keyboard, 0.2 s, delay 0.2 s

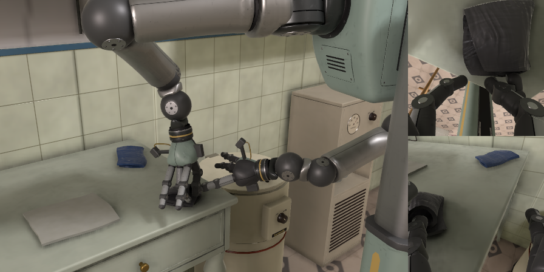R 20 509 1053, -88 30 38, 38 -4 92, 126, tips 0 -76 145, 23 102 130, 0 74 147, -23 103 129. L -32 503 939, 16 98 -12, 45 4 89, 22, tips 0 20 145, 23 -103 129, 0 -19 147, -23 -102 129. Camera 1393, 0 34 94, 100 0 0

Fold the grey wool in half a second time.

R> f4
